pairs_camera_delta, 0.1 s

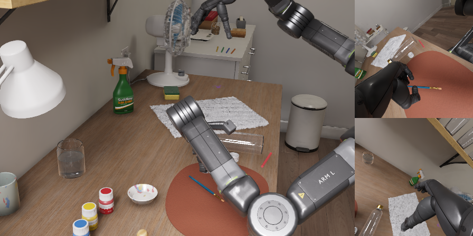R 106 -267 1270, -4 91 41, -92 -19 34, 96, tips 15 -12 123, 21 106 124, 4 106 125, -13 107 122, -28 104 102. L 85 137 1093, 5 93 37, -42 36 -83, 8, tips 17 -31 106, 18 -64 107, 6 -44 74, -10 -40 66, -21 -39 60. Camera 642, 4 -91 -40

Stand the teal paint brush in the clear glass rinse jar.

R: rotation rx=+0.0 ry=-0.1 rz=+0.0 | L: position x=-15 y=+4 z=+32 rotation rx=-1.2 ry=+9.8 rz=+3.7 thumb thumb_x=+0 thumb_y=+0 thumb_z=+0 index index_x=+0 index_y=+0 index_z=+0 middle middle_x=+0 middle_y=+0 middle_z=+0 ring ring_x=+0 ring_y=+0 ring_z=-1 little little_x=+1 little_y=+0 little_z=+0
